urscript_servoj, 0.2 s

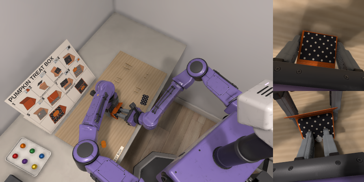R joints 86 10 55 104 -9 73 92, 490 72 30, 75 32 -58, 39 -92 0, 24. L joints 79 24 83 72 -59 -94 -81, 541 95 31, -15 -7 -99, 39 -92 0, 79. Torso joints 815. Base. Camera 171 313 1074, 32 -34 -88, -61 -79 8
servoj([1.4930, 0.1660, 0.9602, 1.8171, -0.1557, 1.2796, 1.6069]) # right
rq_move(190) # right
servoj([1.3769, 0.4117, 1.4409, 1.2487, -1.0215, -1.6405, -1.4187]) # left
rq_move(39) # left
set_torso([0.815])
set_base([0.000, 0.000, 0.0000])

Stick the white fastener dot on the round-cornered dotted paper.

servoj([1.4888, 0.1654, 0.9600, 1.8070, -0.1545, 1.2719, 1.6076]) # right
servoj([1.3762, 0.4089, 1.4412, 1.2432, -1.0159, -1.6438, -1.4198]) # left
rq_move(65) # left
